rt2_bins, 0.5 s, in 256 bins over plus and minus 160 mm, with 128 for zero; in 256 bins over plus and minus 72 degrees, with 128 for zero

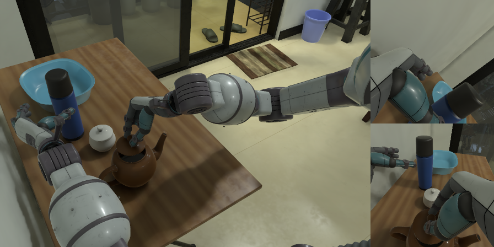R 709 -171 880, 35 33 -88, 69 -73 -1, 5, tips 22 40 153, 24 75 155, 9 56 79. L 970 -189 905, 16 -96 -25, -99 -17 1, 112, tips 21 8 153, 30 -124 155, 6 -124 155. Camera 454 429 1549, 12 -71 -69, -98 -20 4

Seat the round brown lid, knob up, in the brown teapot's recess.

0 127 129 111 128 128 128 255 128 128 128 128 128 128 128 128 128 128 128 128 128 128 128 15 128 128 128 128 128 128 128 128 128
